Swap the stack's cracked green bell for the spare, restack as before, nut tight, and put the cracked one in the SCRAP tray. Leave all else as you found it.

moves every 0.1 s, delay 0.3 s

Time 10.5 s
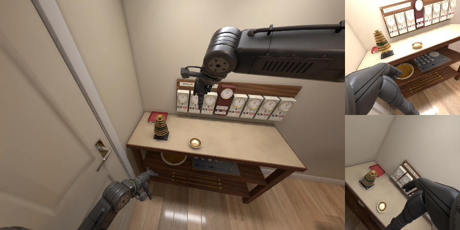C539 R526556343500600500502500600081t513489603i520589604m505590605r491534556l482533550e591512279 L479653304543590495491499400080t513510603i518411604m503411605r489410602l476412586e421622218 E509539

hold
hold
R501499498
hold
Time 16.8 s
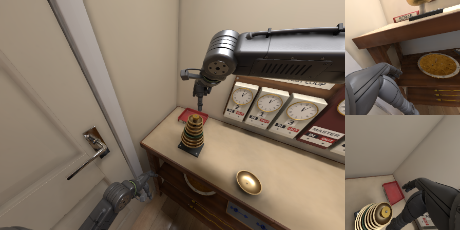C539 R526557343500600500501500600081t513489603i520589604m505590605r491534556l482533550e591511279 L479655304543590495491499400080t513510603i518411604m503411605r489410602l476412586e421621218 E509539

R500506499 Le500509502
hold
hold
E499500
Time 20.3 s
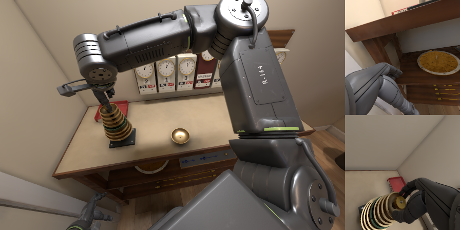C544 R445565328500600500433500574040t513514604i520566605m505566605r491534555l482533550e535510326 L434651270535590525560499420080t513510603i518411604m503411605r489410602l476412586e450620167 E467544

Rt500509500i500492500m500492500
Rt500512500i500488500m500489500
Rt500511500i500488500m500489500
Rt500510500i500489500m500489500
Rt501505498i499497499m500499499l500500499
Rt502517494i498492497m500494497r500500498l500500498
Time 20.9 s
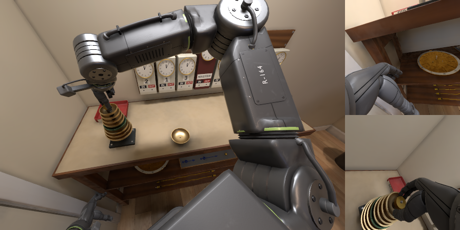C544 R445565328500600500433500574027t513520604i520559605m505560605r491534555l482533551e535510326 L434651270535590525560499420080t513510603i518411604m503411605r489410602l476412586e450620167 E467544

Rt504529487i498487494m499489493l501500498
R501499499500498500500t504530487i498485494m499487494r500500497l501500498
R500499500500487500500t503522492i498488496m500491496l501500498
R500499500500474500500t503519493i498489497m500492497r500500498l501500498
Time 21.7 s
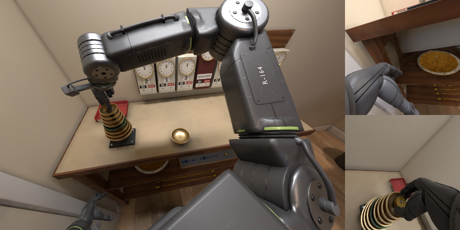C544 R445565328501600500425501566020t513523604i520557605m505556604r492533552l483533547e537512328 L434651270535590525560499420080t513510603i518411604m503411605r489410602l476412586e450620167 E467544

R500499499500456501500t496525490i498484495m501491497
R500499498500456501500t494527488i498483494m501490496r500501498l500501498
R500499498500455501500t492526489
R501499500500457501500t491526488m500489495r500501499l500501499e489525508
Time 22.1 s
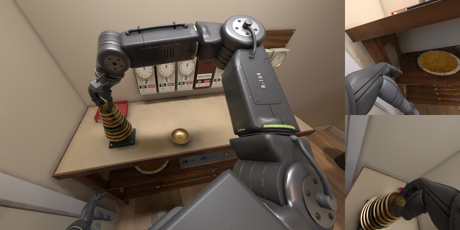C544 R445565328501600500403501526019t520524604i519557605m504555604r492534550l482533545e542520332 L434651269535590525560499420080t513510603i518411604m503411605r489410602l476412586e450620167 E467544

R501499501500468501500t490525489i499486495
hold
R501499503500492500500t488523489i500489496m500488495r500501499
hold
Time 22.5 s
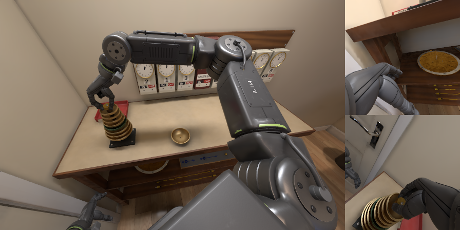C544 R445565328500600500402500478016t521526603i518554605m505555604r492535548l482535543e540529336 L434651270535590525560499420080t513510603i518411604m503411605r489410602l476412586e450620167 E467544

Rt485522489m500487494
hold
R501500500500500500500
Rt484522489i498491497
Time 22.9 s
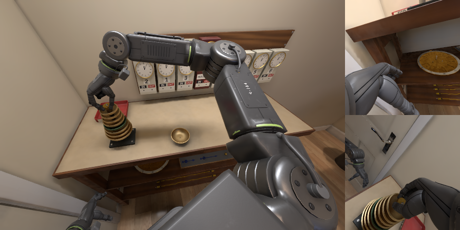C544 R445565328500600500407500463013t522528603i520552604m505555604r492536547l482535543e539531337 L434651270535590525560499420080t513510603i518411604m503411605r489410602l476412586e450620168 E467544

hold
hold
Ri499493498m501486494
Ri499497499
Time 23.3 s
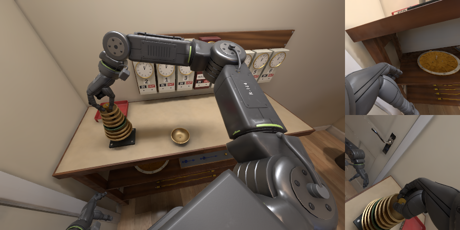C544 R445565327499600499407499463012t520528603i520551604m504556604r492536547l482535543e539531337 L434651270535590525560499420080t513510603i518411604m503411605r489410602l476412586e450620168 E467544

hold
Rt494518492i500499499m499488495
R498499506t495508497m499495498
R498499507501499499500t500499500i500499500m499500500
R499499507t499499500i500501500m500501500
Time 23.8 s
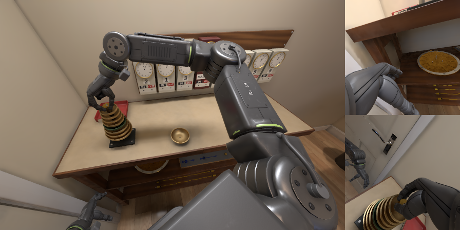C544 R445565327500600499407499462010t517529603i519548603m506556604r492536547l482535543e539531338 L434651270535590525560499420080t513510603i518411604m503411605r489410602l476412586e449620168 E467544

Rt498499500m500501500
Rt497499500i499501500m500502500
Rt495496500i499503500m500504500
Rt492487501i500511501m500509500r500498502l500500502
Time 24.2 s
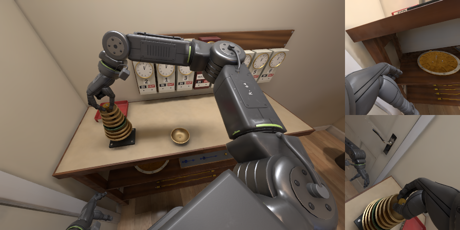C544 R445565328500600499408500461014t520527603i520550603m506558605r492536547l482535543e538531337 L434651270535590525560499420080t513510603i518411604m503411605r489410602l476412586e450620168 E467544

R501500502501502500500t489485501i500514501m500507501r500498505l501498504
R501500500501515500500i499513500m499503500r500499504l500499503
R501499499501531500500t498497500i499505500r500500503l500499504
R501498498500545500500t501501500i500499500r500501503l500499503e513469489
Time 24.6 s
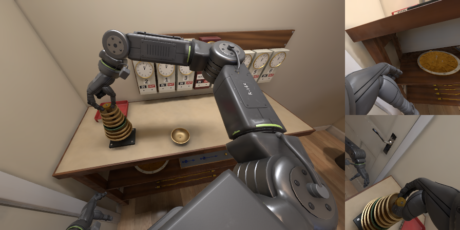C544 R445564328500600500408500461026t517521604i520557604m506563605r492535547l482535543e538531337 L434651270535590525560499420080t513510603i518411604m503411605r489410602l476412586e450620167 E467544

R501498498500552500500
R501499499500554501500r500500502l501500502
R500499499500555501500r500500502
R500499499500555501500e483463479
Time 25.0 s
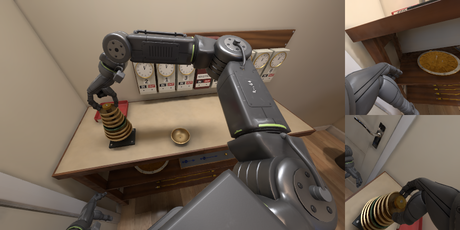C544 R445565328501600500401501487042t512512604i520567605m505566605r492534552l482533548e541527335 L434651270535590525560499420080t513510603i518411604m503411605r489410602l476412586e450620167 E467544

R500498500501554501500r500499501
R500498500501542501500
R500498500501526501500
hold
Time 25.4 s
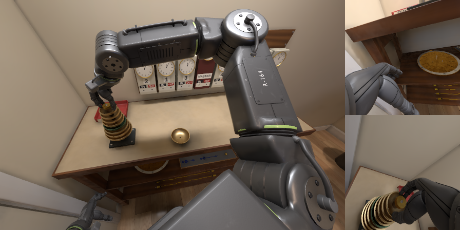C544 R445565328501600499411501545040t512513604i520565605m505566605r492535555l482533550e540515330 L434651270535590525560499420080t513510603i518411604m503411605r489410602l476412586e450620167 E467544

hold
hold
hold
Rt500502500i500499500m500499500
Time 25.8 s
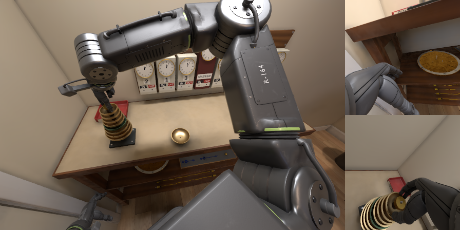C544 R445565329500600500433500574040t512513604i520565605m505566605r492534555l482533550e535509325 L434651270535590525560499420080t513510603i518411604m503411605r489410602l476412586e450620167 E467544

Rt500507500i500493500m500493500
Rt500512500i500488500m500489500
Rt500511500i500489500m500489500
Rt500510500i500489500m500489500
Rt501507498i499498499m500498499
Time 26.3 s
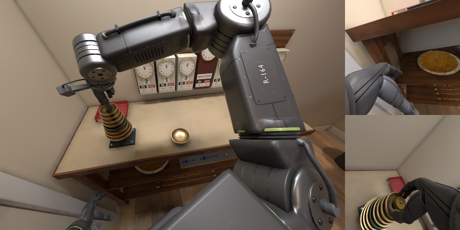C544 R445564329500600500433500575036t512515604i520563605m505564605r492533555l482533550e534508325 L434651270535590525560499420080t513510603i518411604m503411605r489410602l476412586e450620167 E467544

Rt502519493i498492497m500494496r500500498l500500498
Rt504530486i497487494m499489493
R501500499500499500500t503524491i498489496m499491495r500500497
R501499499500490500500t504520493i499490497m500492497l500500498
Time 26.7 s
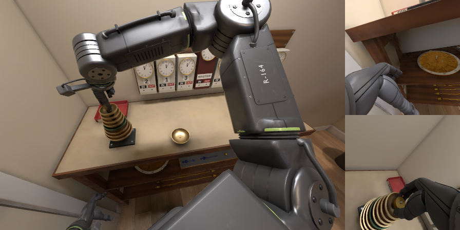C544 R445564329500600500433500575022t512521605i520556606m505555606r492533555l482533550e534508325 L434651270535590525560499420080t513510603i518411604m503411605r489410602l476412586e450620167 E467544

R500499499500479500500r500500498e513509508
R500499500500470500500t503518494m501493498r500500498l501500498
R500499499500465501500t502520493m500492497r500500498l501501498
R500499499500463501500t500522492i498488496r500500498
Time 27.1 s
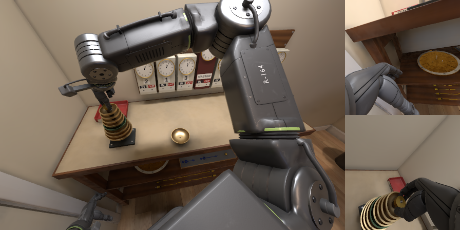C544 R445565329501600500430500571020t512523604i520556605m505555604r492533552l482533547e535509326 L434651270535590525560499420080t513510603i518411604m503411605r489410602l476412586e450620167 E467544

R500499498500462501500t499525490i498486495m500491496r500500498l500500498
R500499499500462501500t498527489i498484495m500490496r499501498l500500498
R500499499500462500500e504525512
R501499498500462500500t494526489l500501499
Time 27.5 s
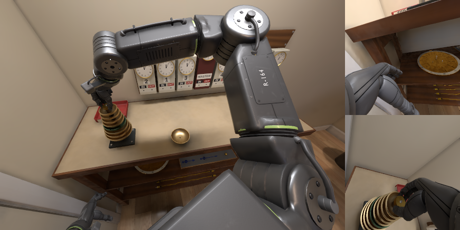C544 R445565328500600500408501540019t517523604i520556605m504554604r492533550l483534545e540515329 L434651270535590525560499420080t513510603i518411604m503411605r489410602l476412586e450620167 E467544

R500499498500462500500t492525489i498484494r500501499
R500499498500461501500
R501499498500462501500
R501499499500471501500
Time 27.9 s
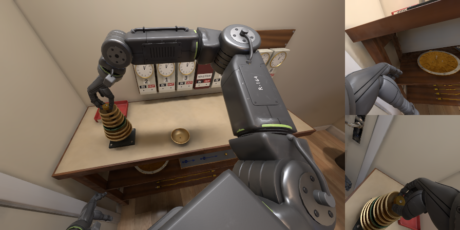C544 R445565329501600500400501500018t520525604i520557605m504553604r491534548l482535543e542523333 L434651269535590525560499420080t513510603i518411604m503411605r489410602l476412586e450620167 E467544

R500500500500482501500i497487495m501488494r500501499l500500499
hold
hold
hold
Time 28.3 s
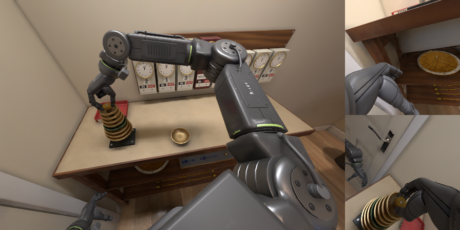C544 R445565328500600500407500464019t511524603i521555604m504556605r492535547l482535543e539531337 L434651270535590525560499420080t513510603i518411604m503411605r489410602l476412586e450620167 E467544

hold
Rt502523492i498489497m499489496
Rt501510498i499495499m500495499
Rt500499500i500501500m500501500
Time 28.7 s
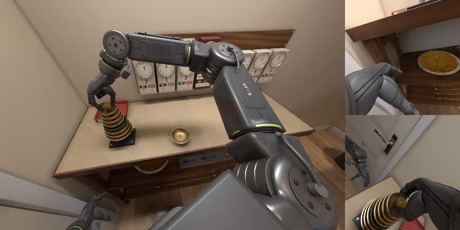C544 R445565328499600500409499459020t511523604i521555605m505556604r492536547l482535542e538532337 L434651270535590525560499420080t513510603i518411604m503411605r489410602l476412586e450620167 E467544

hold
Rt499499500i500502500m500502500
Rt499499500i500502500m500502500
Rt500496500i500504500m500505500
R501499499t501489500i499512500m500510500r500499503l500499502
Rt501489500m500510500r500497504l501498503
Rt501492500i499507500r500499506l500499505
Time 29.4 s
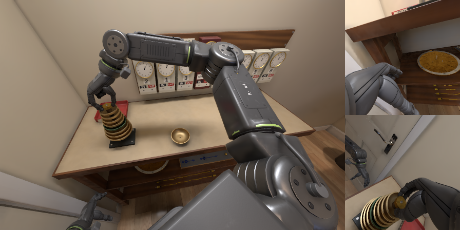C544 R445565328499600500409499459025t511521604i521558605m506558605r492536547l482535542e538532337 L434651270535590525560499420080t513510603i518411604m503411605r489410602l476412586e450620167 E467544

Rt501497500r500500503l500499503
Rr500500502
Rm500500501r500500502l500500501
Rl500500501
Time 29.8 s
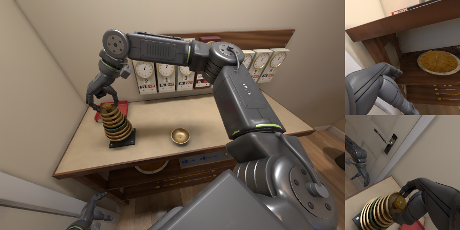C544 R445564328499600500409499459046t511510604i520569605m506569605r492533551l482533546e538532337 L434651270535590525560499420080t513510603i518411604m503411605r489410602l476412586e450620167 E467544

Rr500500502
Rr500500502l501500502
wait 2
R489500499l500500501e488496498
R479500499
R475500499
R478500498
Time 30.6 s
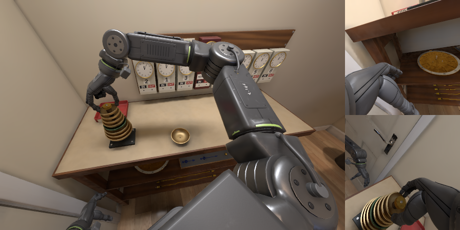C544 R445564328500600500409499459048t512509604i520569605m506570606r492534555l482533549e538532337 L434651270535590525560499420080t513510603i518411604m503411605r489410602l476412586e450620167 E467544

R483499495
R487499491t501505501
R491499487t503507501
R495499484t505509501
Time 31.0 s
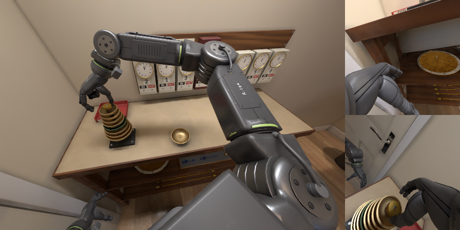C544 R438565329500600500409500459052t512505604i520569605m506570606r492534556l482533550e532531336 L434651270535590525560499420080t513510603i518411604m503411605r489410602l476412586e450620167 E467544

R501499483t508511501
R507499483t512511501
R513499486t516507501
R517499491500501500500t517500501
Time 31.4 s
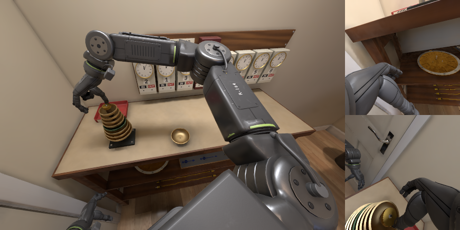C544 R435565326500600500409500459053t504504604i520569605m506570606r492534556l482533550e528531334 L434651269535590525560499420080t513510603i518411604m503411605r489410602l476412586e450620166 E467544

R518500500t514493501
R515500508t507490501
R510500512t501491501e507500501
R504500513t498492500
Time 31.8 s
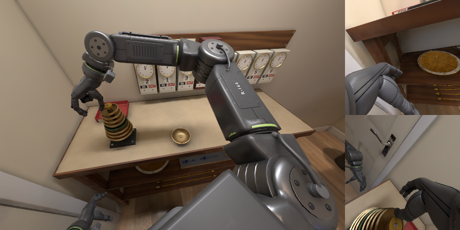C544 R437564322500600500409500459036t515521604i520569605m506570606r492534556l482533550e532530336 L435651270535590525560499420080t513510603i518411604m503411605r489410602l476412586e451620167 E467544

R499499513t497494500
R494499512t495495500
R489499509t493498500
R486500504t491501500
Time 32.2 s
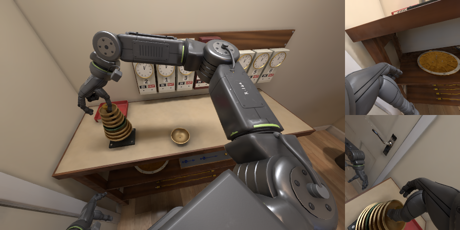C544 R440565325500600500409500459047t523510605i520569605m506570606r492534556l482533550e534530336 L434651270535590525560499420080t513510603i518411604m503411605r489410602l476412586e450620167 E467544

R486500497t490505500
R487499491t489509500
R490499486t492512500
R495499483t497513500
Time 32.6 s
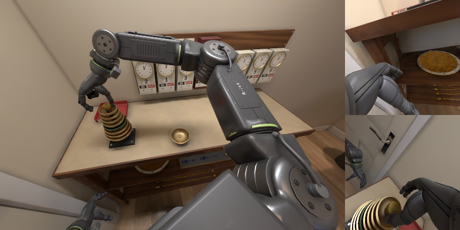C544 R438564329500600500408500460057t520500604i520569605m506570606r492534556l482533550e531531336 L434651270535590525560499420080t513510603i518411604m503411605r489410602l476412586e450620167 E467544

R501499483t502512500
R507499484t507510501
R512499488t512506501
R515499492t513501502
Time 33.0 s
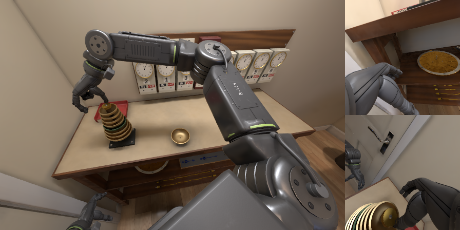C544 R435565326500600500409500459051t503505603i520569605m506570606r492534556l482533550e529531335 L434651269535590525560499420080t513510603i518411604m503411605r489410602l476412586e450620166 E467544

R517500499t514494502e513499502
R516500506t512488502e512500502
R512501512t509483502e508502502
R507501516t503481502e503502501
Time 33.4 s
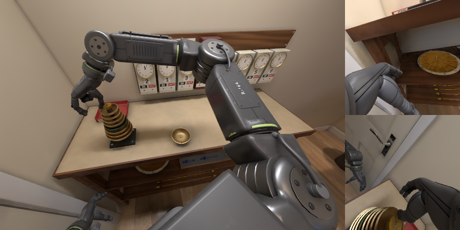C544 R437564323500600500409500459033t506524602i520569605m506570606r492534556l482533550e532530335 L435651269535590525560499420080t513510603i518411604m503411605r489410602l476412586e451620167 E467544

R500501516t497482501
R495501513t496486500
R490500508t494492499
R487499503t493498500
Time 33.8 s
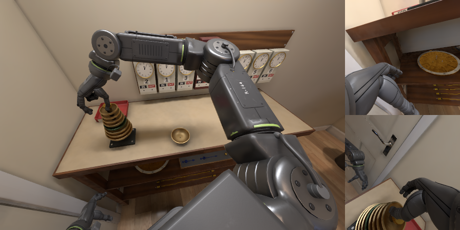C544 R440564325500600500409500459043t524514604i520569605m506570606r492534556l482533550e534530336 L434651270535590525560499420080t513510603i518411604m503411605r489410602l476412586e450620167 E467544

R487499497t492502500
R488499492t491506500
R491499487t493510500
R495499484t497511500
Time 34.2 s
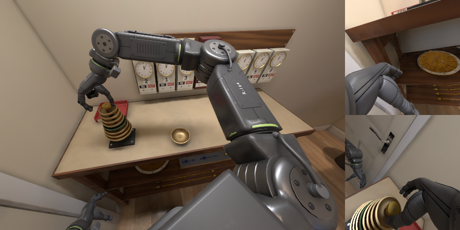C544 R438564328500600500409500459058t519498604i520569605m506570606r492534556l482533550e531530335 L434651270535590525560499420080t513510603i518411604m503411605r489410602l476412586e450620167 E467544

R501499483t503511500
R507499483t508511501
R512499487t513509502
R515499491t517506502 L501499498
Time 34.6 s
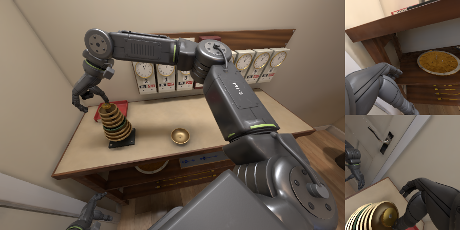C544 R435564326500600500409500459055t503502603i520569605m506570606r492534556l482533550e528530334 L434651269535590525560499420080t513510603i518411604m503411605r489410602l476412586e450620166 E467544

R517499497t521499503
R517500504t519491502
R513501511500501500500t514486502
R507502515t506484501
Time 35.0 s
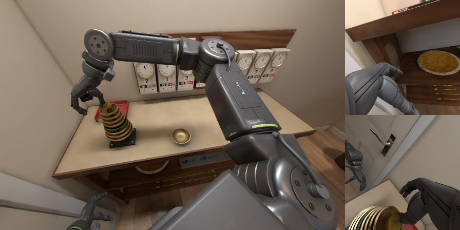C544 R437564323500600500409500459035t501521602i520569605m506570606r492534556l482533550e532529335 L435651269535590525560499420080t513510603i518411604m503411605r489410602l476412586e451620166 E467544

R503501513t501485501
Rt496490500e500498500
Rt494494500
R501499499t492500500
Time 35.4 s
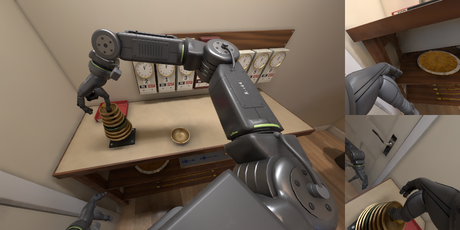C544 R440564325500600500409500459044t524513604i520569605m506570606r492534556l482533550e534530336 L434651270535590525560499420080t513510603i518411604m503411605r489410602l476412586e450620167 E467544

Rt492504500
Rt494505500
Rt496505500
R497499502t496505500
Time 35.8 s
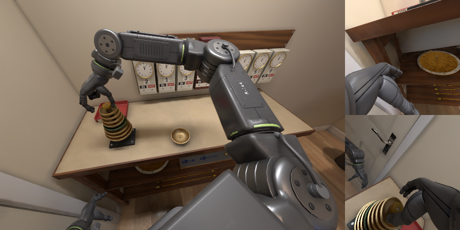C544 R441564327500600500409500459053t519503604i520569605m506570606r492534556l482533550e534530336 L434651270535590525560499420080t513510603i518411604m503411605r489410602l476412586e450620167 E467544

R493499505t496506500
R488500505t496507500
R486500502t496508500
R485500496t497509500
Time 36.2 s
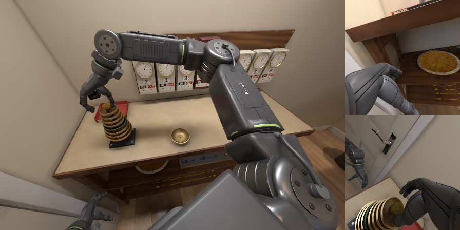C544 R440564327500600500409500460052t515505604i520569605m506570606r492534556l482533550e534530336 L434651270535590525560499420080t513510603i518411604m503411605r489410602l476412586e450620167 E467544

R487499491t500509500
R491499487t502509500
R496499484t505508501
R502499484t507506501
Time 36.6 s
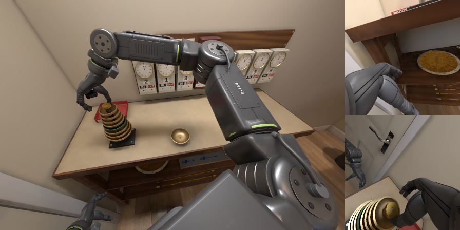C544 R437564328500600500409500460051t509506604i520569605m506570606r492534556l482533550e530531335 L434651269535590525560499420080t513510603i518411604m503411605r489410602l476412586e450620167 E467544

R508499485t510503501
R513499489t511499501
R516500494t511494501
R517500501t508489501
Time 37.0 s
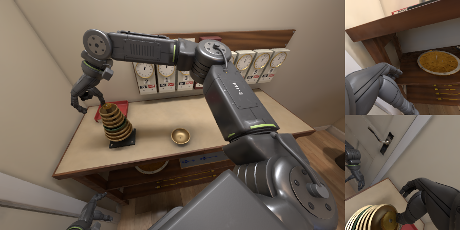C544 R435564325500600500409500459041t505516604i520569605m506570606r492534556l482533550e529530334 L435651269535590525560499420080t513510603i518411604m503411605r489410602l476412586e450620166 E467544

R515501507t504487501e512501502
R511501512t500485500e508500501
R505500515t496486500
R499500515t494489499
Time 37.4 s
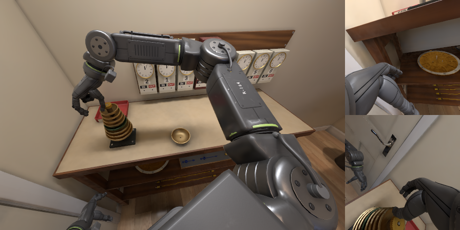C544 R438564323500600501409500459037t518520604i520569605m506570606r492534556l482533550e532530336 L434651270535590525560499420080t513510603i518411604m503411605r489410602l476412586e450620167 E467544

R494500513t493493499
R490500508t492499500
R488499503t493503500
R487499496t495505500
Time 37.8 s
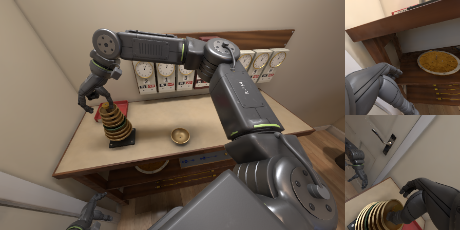C544 R440564326500600500409500460053t520504604i520569605m506570606r492534556l482533550e534530336 L434651270535590525560499420080t513510603i518411604m503411605r489410602l476412586e450620167 E467544

R489499492t497506500
R492499487t500507500
R496499485t503508501
R502498483t506509501
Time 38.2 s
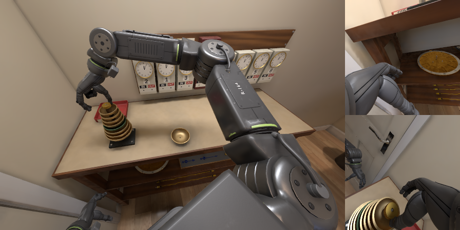C544 R437564328500600500409500459055t510501604i520569605m506570606r492534556l482533550e530530335 L434651269535590525560499420080t513510603i518411604m503411605r489410602l476412586e450620167 E467544

R507499484t510509501
R512499487t515507501
R516499492t518502502
R518500499t518494502
